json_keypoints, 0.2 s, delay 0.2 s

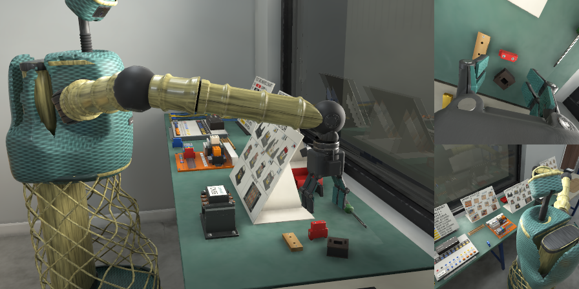R 874 -614 113, 0 0 -100, 95 31 0, 78. Base. Camera 670 -1632 565, -7 96 -27, 100 6 -3
{"arm": {"points": [874.3, -614.1, 233.5, 827.7, -629.4, 113.6, 920.4, -598.9, 113.4]}, "base": [0.0, 0.0, 0.000]}

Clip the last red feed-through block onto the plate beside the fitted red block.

{"arm": {"points": [873.9, -615.0, 229.1, 827.3, -630.3, 109.2, 920.0, -599.8, 109.0]}, "base": [-0.1, 0.0, 0.000]}
